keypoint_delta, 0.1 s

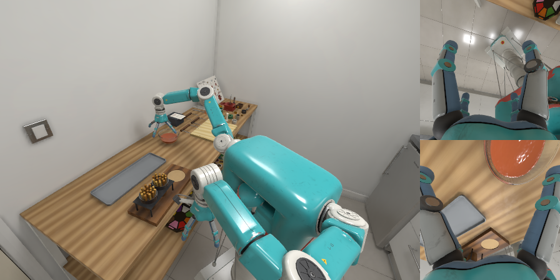R -278 619 1076, 1 100 0, 94 -1 -34, 126, tips 0 -95 107, 96 0 108, 0 96 108, -96 0 108. L 11 572 378, 0 100 0, -58 0 81, 126, tips 0 73 123, 73 0 123, 0 -73 123, -73 0 123. Base. Camera 1638, 3 53 85, 100 -6 0

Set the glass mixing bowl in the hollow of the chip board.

R509503552523499543472502455t500500500i500500500m500500500r500500500 L500500500 B500500500
